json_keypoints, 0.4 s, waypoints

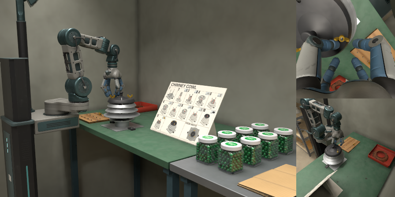R 365 -124 187, 0 0 -100, 7 100 0, 48, tips 0 -32 156, 35 0 157, 0 35 158, -36 0 158. Base. Camera -611 -1707 437, 61 78 -15, 78 -62 -1
{"arm": {"points": [365.1, -124.3, 307.3, 362.4, -158.1, 187.2, 367.0, -89.8, 187.4], "thumb": [0.0, -32.1, 156.4], "index": [35.3, 0.0, 157.4], "middle": [0.0, 35.4, 157.6], "ring": [-35.6, 0.0, 157.7]}, "base": [0.0, 0.0, 0.000]}

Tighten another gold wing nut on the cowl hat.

{"arm": {"points": [337.7, -136.4, 306.5, 335.3, -172.3, 186.4, 340.1, -99.9, 186.5], "thumb": [0.0, -36.3, 157.5], "index": [35.4, 0.0, 157.4], "middle": [0.0, 35.4, 157.5], "ring": [-35.7, 0.0, 157.6]}}
